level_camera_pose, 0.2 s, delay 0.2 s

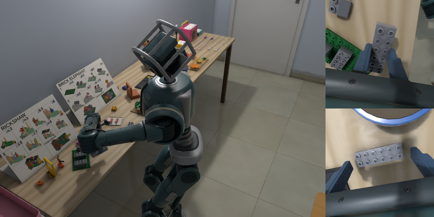R 46 1150 2026, 11 97 23, 89 0 -46, 110. L -368 1120 1175, -1 100 -2, 66 -1 -75, 31. Base. Camera 1194, -1 59 81, 100 2 0
R511788757511597523589500454110 L408780544499600498566499425031 B500500500

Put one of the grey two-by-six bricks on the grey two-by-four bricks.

L394778542499600499594500466000
